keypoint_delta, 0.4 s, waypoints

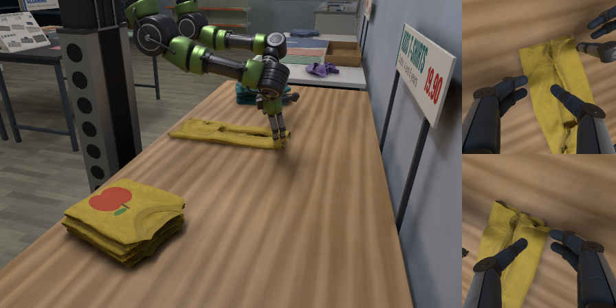R 148 436 1030, 20 95 22, 17 19 -97, 36, tips 0 -27 146, 12 26 147, -12 26 147. L 140 411 1174, 9 95 -30, -66 -17 -73, 36, tips 0 27 145, 12 -26 146, -12 -26 147. Base. Camera 504, 0 45 89, 100 0 0

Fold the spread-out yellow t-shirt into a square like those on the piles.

R505519500492498510498502502t500500500i500500500m500500500 L564547470476504510488505511t500500500i500500500m500500500 B500500500
